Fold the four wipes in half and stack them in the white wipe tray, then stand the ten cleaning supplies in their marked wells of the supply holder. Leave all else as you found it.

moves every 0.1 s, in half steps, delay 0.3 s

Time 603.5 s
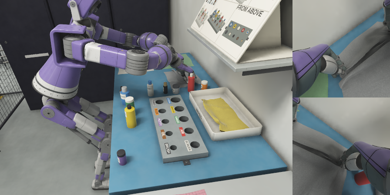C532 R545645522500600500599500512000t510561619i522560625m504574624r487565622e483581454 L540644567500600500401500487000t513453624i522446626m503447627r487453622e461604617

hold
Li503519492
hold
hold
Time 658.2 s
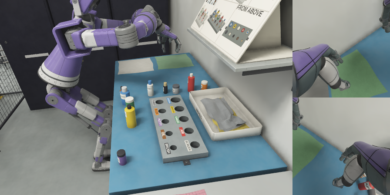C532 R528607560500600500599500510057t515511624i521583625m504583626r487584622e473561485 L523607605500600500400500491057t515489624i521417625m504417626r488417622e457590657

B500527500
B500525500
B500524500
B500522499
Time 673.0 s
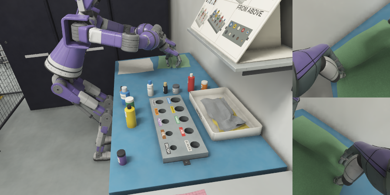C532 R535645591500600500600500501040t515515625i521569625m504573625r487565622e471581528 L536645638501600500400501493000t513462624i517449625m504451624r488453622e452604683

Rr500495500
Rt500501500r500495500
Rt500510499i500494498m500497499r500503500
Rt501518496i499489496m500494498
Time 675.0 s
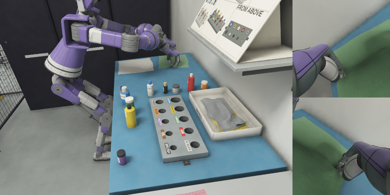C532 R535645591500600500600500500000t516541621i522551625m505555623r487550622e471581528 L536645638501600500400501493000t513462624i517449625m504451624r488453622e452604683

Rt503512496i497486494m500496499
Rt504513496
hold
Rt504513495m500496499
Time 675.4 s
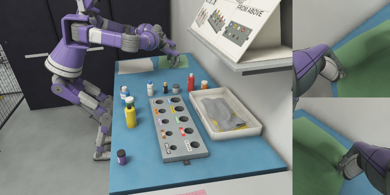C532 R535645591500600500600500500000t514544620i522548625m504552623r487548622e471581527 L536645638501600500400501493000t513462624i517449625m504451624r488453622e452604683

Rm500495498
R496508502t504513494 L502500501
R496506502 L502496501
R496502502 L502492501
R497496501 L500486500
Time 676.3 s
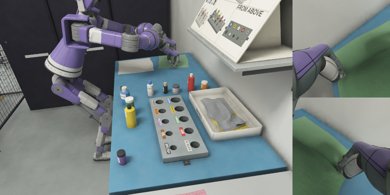C532 R535645591500600500600500500000t513546621i523547625m504551624r487547621e471581527 L536643638500600500400500493000t513462624i517449625m504451624r488453622e452603683

R500494500
hold
hold
L500500500
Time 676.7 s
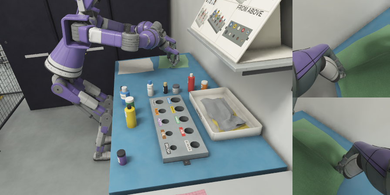C532 R535643591500600500600500501000t513546621i523547625m504551624r487547621e471580527 L536640638501600500400501494000t513462624i517449625m504451624r488453622e452602683

hold
Ri497491495r500504500
R500498500 L500498500
R500494500t503507498i498494497m500497499 L500496500
R500488500t502497501i500498499m500500501 L498492499
R500484500t502494502i500499500m500501501 L498490499
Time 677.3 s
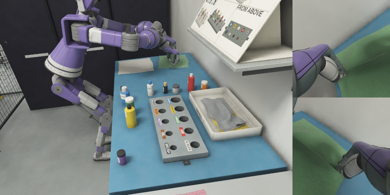C532 R535643591500600500600500500000t513546621i522548625m504551624r487549621e471580527 L536640638501600500400500493000t513462624i517449625m504451624r488453622e452602683

R500482500i500499500 L498488499
R502480501t501496501i500499500 L498486499
R502478501500498500500 L498484499
R502478501 L498484499
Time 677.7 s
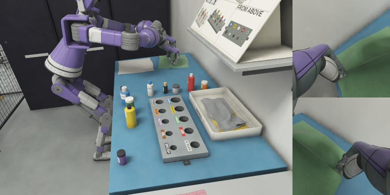C532 R535640591500600500600500500000t513543622i522550625m504552625r487551621e471579527 L536638638501600500400501494000t513462624i517449625m504451624r488453622e453602683

R502478501t502506498i499495498m500498499 L498482499
R502478501501498498500t503514495i498491496m501495498 L497482501
R502478501t503515494i498490495m501495497 L497482501
R503478499500498500500t502505498i499496498m500499499 L498482499
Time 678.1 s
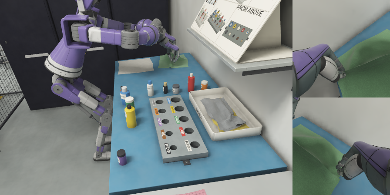C532 R535635591500600500600500501000t513540622i522550625m504552625r487551621e472577526 L536635637501600500400501494000t513462624i517449625m504451624r488453622e453600684

R504478501t501496501i500501500m500501500 L498480499
R504480501500498500500 L498482499
R502484501 L498484499500498500500
R503486499500498500500i500499500 L498486499
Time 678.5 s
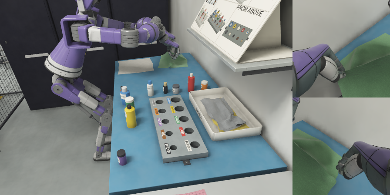C532 R536630592500600500600500503000t513544621i522549625m504551625r487551621e472575526 L535630637501600500400501493000t513462624i517449625m504451624r488453622e454599684

R503490499 L498490499
Rt501495502i500501501 L500496500
R500498500t501499502m500498501
hold
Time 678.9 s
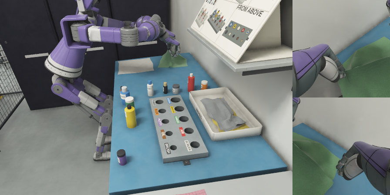C532 R536627592500600500600500504000t513540622i522550625m504552625r487551621e472573526 L535627637501600500400501493000t513462624i517449625m504451624r488453622e454598684

Rt501503501i499499500
Rt501505500
R499502502t501497500i499509501m500508500r500507500
R499504502t501491500i500513500m500512500r500511500
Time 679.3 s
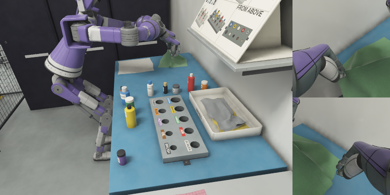C532 R536627592500600500600500504000t514538624i522551626m504550626r487551621e472573526 L535627637501600500400501493000t513462624i517449625m504451624r488453622e454597684

R498506503500502500500t501485500i501516500m500513499r500516500
R497508505500504500500t500482500i500518498m500513499r500516500
R493510507500504500500t500483500i500518499m500514500r500517500
R493514507500504500500m500515501
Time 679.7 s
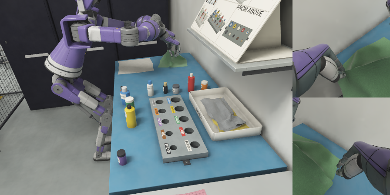C532 R536627592500600500600500504009t515535624i521558627m504559626r487559621e472573526 L535627637501600500400501493000t513462624i517449625m504451624r488453622e454597684

R494518508500506500500r500507500
R494520508500506500500m500505500
R493522507500506500500
R494522506
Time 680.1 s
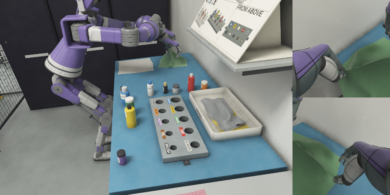C532 R535630593500600500600500501045t515516625i521577625m504575626r487577621e472574527 L535627637501600500400501493000t513462624i517449625m504451624r488453622e454597684

R495522504500504500500
R495522504
R495524504500502500500
R498524503
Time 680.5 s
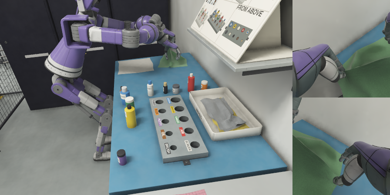C532 R534634595501600500600499497048t515515625i521578625m504578625r487578621e473576529 L535627637501600500400501493000t513462624i517449625m504451624r488453622e454597684

R500522500
R500520500
R500520500
R500518500
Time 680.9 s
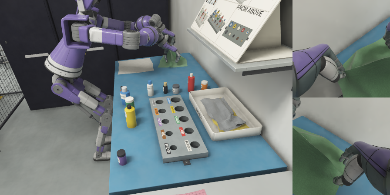C532 R533639595500600500600500495048t515515625i521578625m504578625r487578621e473579530 L535627637501600500400501493000t513462624i517449625m504451624r488453622e454597684

R500514500
R500508500
R500504500
hold
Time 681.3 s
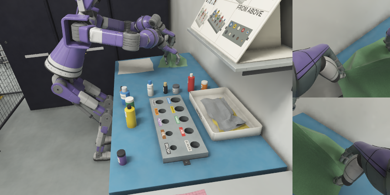C532 R533643595500600500600500496048t515515625i521578625m504578625r487578621e472581530 L535627637501600500400501493000t513462624i517449625m504451624r488453622e454597684

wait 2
R500502500
R501504498
R501506498
R501506498
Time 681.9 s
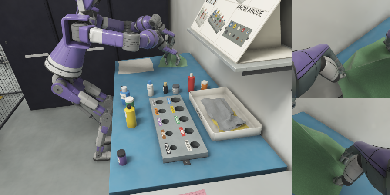C532 R533644595500600500600500496048t515515625i521578625m504578625r487578621e472581530 L535627637501600500400501493000t513462624i517449625m504451624r488453622e454597684

R500506500
R500506500
R500508500
Rt500501500
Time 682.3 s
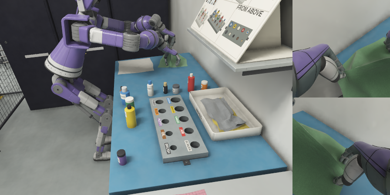C532 R533645595500600500600500496048t515515625i521578625m504578625r487578621e472582530 L535627637501600500400501493000t513462624i517449625m504451624r488453622e454597684

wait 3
R500506500
Rt500502500
hold
Rm500501500
hold
hold
Rt500506500i500495500m500496500r500495500
hold
Ri500495500m500495500r500495500
R500504500t500501500i500495500m500495500r500495500
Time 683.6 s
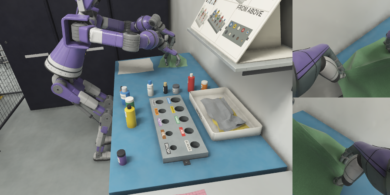C532 R533645595500600500600500495049t515515624i521578625m504578625r487578621e472582531 L535627637501600500400501493000t513462624i517449625m504451624r488453622e454597684

Ri500495500m500495500r500495500
Ri500495500m500495500r500495500
Ri500495500m500495500r500495500
Ri500495500m500495500r500495500
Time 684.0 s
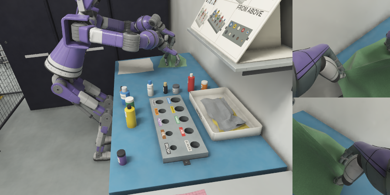C532 R533645595500600500600500495042t514516625i521572625m504574625r487573621e472582531 L535627637501600500400501493000t513462624i517449625m504451624r488453622e454597684

Ri500495500m500495500r500495500
Ri500494500m500495500r500495500
R498506499499500502500i500494500m500495500r500495500
Ri500493500m500495500r500495500
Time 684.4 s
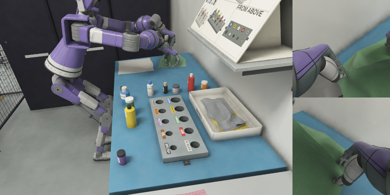C532 R533645595500600500600500495037t514515625i521567626m504568625r487566621e472582531 L535627637501600500400501493000t513462624i517449625m504451624r488453622e454597684

R497506501i500497499m500495500r500495500
Rm500495500r500495500
Rm500495500r500495500
Rm500495500r500495500
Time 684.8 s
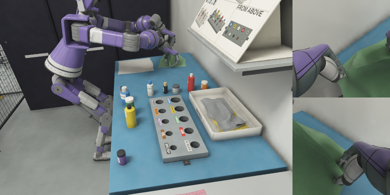C532 R534645595500600500600500495032t515516625i521564627m504562625r487560622e472582531 L535627637501600500400501493000t513462624i517449625m504451624r488453622e454597684

Rm500495500r500495500
Rm500495500r500495500
Rm500495500r500495500
Rm500494500r500496500
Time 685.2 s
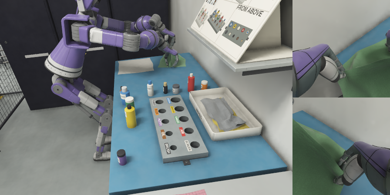C532 R534645595500600500600500495029t515516625i522564626m504557625r487555622e472582531 L535627637501600500400501493000t513462624i517449625m504451624r488453622e454597684

Rt501508499i499496499m500499499r500502500
Rt501518498i499492498m500497498r500502500
Rt502526495i499489497m500495497
R497504501500500500500t502526493i500488496m500493497
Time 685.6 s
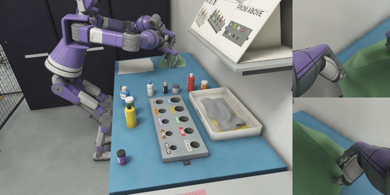C532 R534645595500600500600500495026t515516625i521564626m504551626r487549622e472582531 L535627637501600500400501493000t513462624i517449625m504451624r488453622e454597684

Rt502519494i500490497m501493498r500497500
Rt501512496i500493498m501493498
Rt501512496i499493498
Rt501514495i499492497
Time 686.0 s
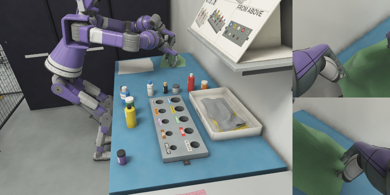C532 R533645595500600500600500495000t516537622i520552623m504547624r487550622e472582531 L535627637501600500400501493000t513462624i517449625m504451624r488453622e454597684

Ri499491497
Rt501515495
R500502500i500491497
R500500500i500490497
R500494500t501516494i499490496 L500500500
R501488498500498500500
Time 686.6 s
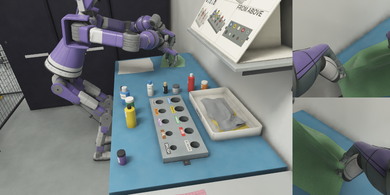C532 R533645595500600500600500495000t517537622i520551624m504546625r487547622e472582531 L535627637501600500400501493000t513462624i517449625m504451624r488453622e454597684

R501480496i498490496 L497498501502500501500
R501476496500498500500t501516494 L496496499
R502472497500496500500 L497494498
R503468495500496500500i500489495 L498494499
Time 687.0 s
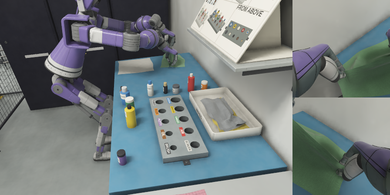C532 R533643595500600500600500496000t516538622i520550624m504546625r487547622e472581530 L535627637501600500400500493000t513462624i517449625m504451624r488453622e454597684

R502468494500496500500t501517494 L496492499
R502466497500494500500 L496490499
R502468497500494500500 L496488499500498500500
R503468495500494500500i501488495 L496484499
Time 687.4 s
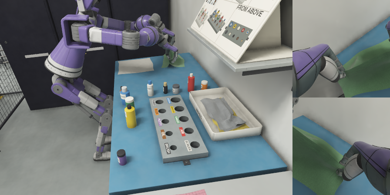C532 R534638594500600500600500498000t516538622i519550625m504546625r487547622e472578529 L534626637500600500400500493000t513462624i517449625m504451624r488453622e454597684

R502468494501494498500 L496480499501498498500
R501468496501494498500 L494478501
R499468497500494500500 L493478500500498500500
R501468498500494500500 L494478498
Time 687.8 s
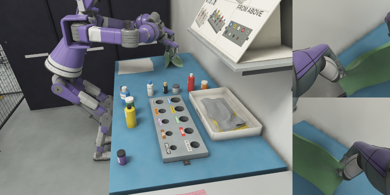C532 R534630593500600500600500503000t516538623i520551625m504546625r487547622e472575527 L533623637500600500400500492000t513462624i517449625m504451624r488453622e455596684

R501468498501496498500 L494474498500498500500
R499470497499496497500 L492472497499498497500
R499468497499496497500 L492472497e503484507
R499470497 L493474500501500498500
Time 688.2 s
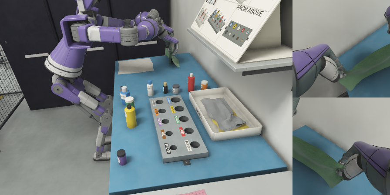C532 R534624592501600500600499507000t517538623i522551625m504546625r487547622e471572524 L532618637501600501400501490000t513462624i517449625m504451624r488453622e455595684

R501476498500498500500 L494476498501500498500
R501482498501498498500 L495480497
R501488498 L497486498
R500492500 L498492499500498500500
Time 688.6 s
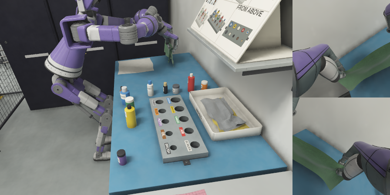C532 R534617592503600500600497510000t517538623i522551625m504546625r487547622e471569523 L530612636503600501401503490000t513462624i517449625m504451624r488453622e456592685

L500496500
hold
hold
hold
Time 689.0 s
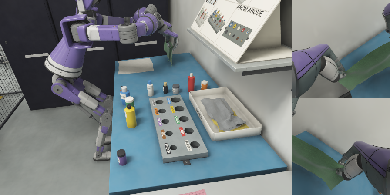C532 R534615592503600501599496510000t517538623i522551625m504546625r487547622e470568522 L529609636503600501401503489000t514462624i517449625m504451624r488453622e456590685

hold
hold
hold
hold
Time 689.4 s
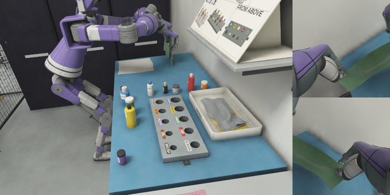C532 R534615592503600501599496510000t517538623i522551625m504546625r487547622e470568523 L529609636503600501401503489000t514462624i517449625m504451624r488453622e456590685

hold
hold
hold
hold
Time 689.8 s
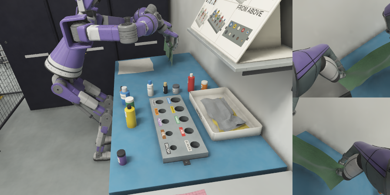C532 R534615592503600501599497510000t517538623i522551625m504546625r487547622e470568523 L529609636503600501401503489000t514462624i517449625m504451624r488453622e456590685

hold
hold
R498496499 L497496501501500498500
R496490499499498497500 L496490499499500497500
R489480498 L491482499501500496500
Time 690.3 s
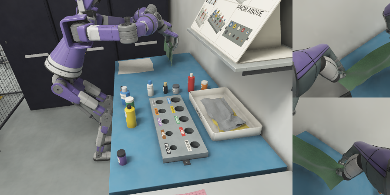C532 R534615592503600501599497510000t517538623i522551625m504546625r487547622e470568523 L529609636503600501401503489000t514462624i517449625m504451624r488453622e456590685

R485472497501500496500 L485474497501502496500
R481466497500500493500 L478466497500502493500
R475462498500500493500 L475464498500500493500
R471462497500500493500 L472464498500500493500
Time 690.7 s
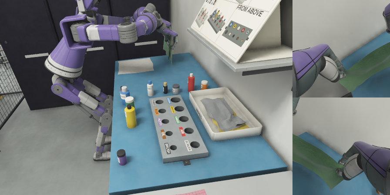C532 R533612591505600500599495511000t517538623i522551625m504546625r487547622e470567522 L528607636505600501401505489000t514462624i517449625m504451624r488453622e456590686

R469464496501500491500 L471466497500500493500
R467468495501500491500 L467468495501500491500
R466472497500500493500 L464472496501500491500
R464474496500500493500 L463474497500500493500
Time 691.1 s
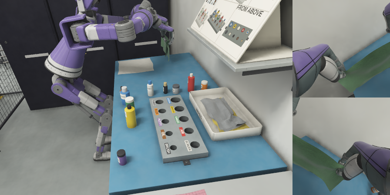C532 R528604591511599501599489511000t517538623i522551625m504546625r487547622e468564518 L523599636511599501401511489000t514462624i517449625m504451624r488453622e455588688

R462476496500500493500 L462476496500500493500
R460478495500500493500 L460478495503500492500e496492509
R457480496500500493500 L457480496503500492500e495488511
R459484497502500494500 L460484495502500494500e496484514
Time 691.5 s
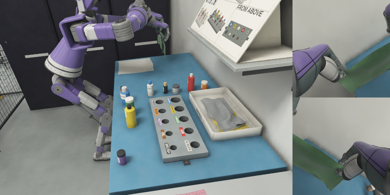C532 R520598590517598501598483511000t517538623i522551625m504546625r487547622e466561514 L515593635517598501402517489000t514462624i517449625m504451624r488453622e454588690

R466488497502500494500 L466488497501500496500e495476518
R478494497 L476492496499500497500e496474517
R487496498 L487496498e497480512
R493498500500500500500 L494498498500500500500
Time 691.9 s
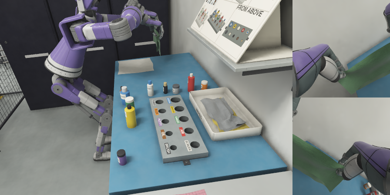C532 R513594589522598502597478511000t517538623i522550625m504546625r487547622e463560511 L508589634523597503403523490000t514462624i517449625m504451624r488453622e453586693

hold
L500500500
hold
hold
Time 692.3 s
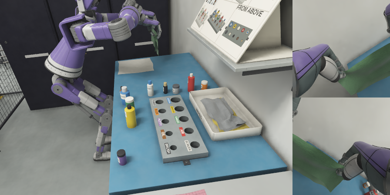C532 R509593589524597502596476511000t517538623i522550625m504546625r487547622e462559510 L504588633524597503404524490000t514462624i517449625m504451624r488453622e453581695

hold
hold
hold
B500498500
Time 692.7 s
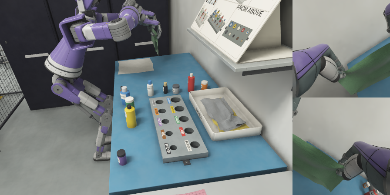C532 R509593589524597502596476511000t517538623i522550625m504546625r487547622e462559510 L504588633524597503404524490000t514462624i517449625m504451624r488453622e453581695

B500496500
B500494500
B500492500
B500490500
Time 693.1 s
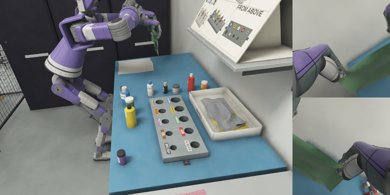C532 R509593588524597502596476511000t517538623i522550625m504546625r487547622e462559510 L505588633524597503404524490000t514462624i517449625m504451624r488453622e453582695

B500488500
B501487500
B501485500
B500482501
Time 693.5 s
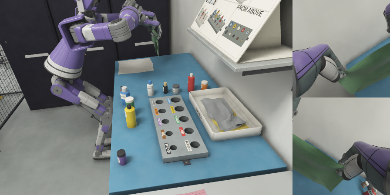C532 R510593585524597502596476511000t517538623i522550625m504546625r487547622e463559506 L505588629524597503404524490000t514462624i517449625m504451624r488453622e453582692

B500480501
B500479500
B501477500
B501475500
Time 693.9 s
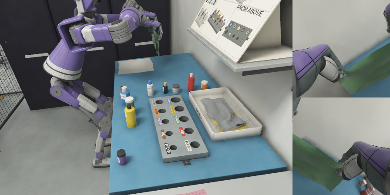C532 R511593578524597502596476511000t517538623i522550625m504546625r487547622e464559500 L506588623524597503404524489000t514462624i517449625m504451624r488453622e454582685

B501474500
B500472500
B500471501
B500470501
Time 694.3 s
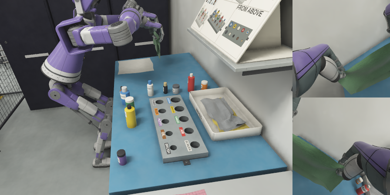C532 R512593568524597502596476511000t517538623i522550625m504546625r487547622e465559491 L507588613524597503404524489000t514462624i517449625m504451624r488453622e455582676

B501467501
B501466500
B501465500
B501464500
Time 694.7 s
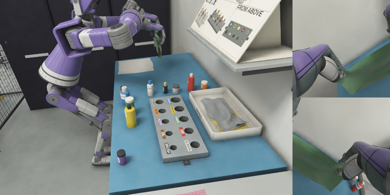C532 R513593556524597502596476511000t517538623i522550625m504546625r487547622e466559478 L508588601524597503404524489000t514462624i517449625m504451624r488453622e456582664

B501464501
B501462501
B500461500
B500460500
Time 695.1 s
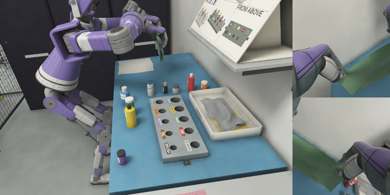C532 R515593541524597502596476511000t517538623i522550625m504546625r487547622e469559464 L510588586524597503404524489000t514462624i517449625m504451624r488453622e458582649

B501460501
B501460501
B501460500
B501459500
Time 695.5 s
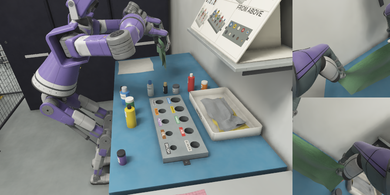C532 R517593525524597502596476511000t517538623i522550625m504546625r487547622e471559448 L512588569524597503404524489000t514462624i517449625m504451624r488453622e460582633

B501458501
B501457501
B501458500
B501458500
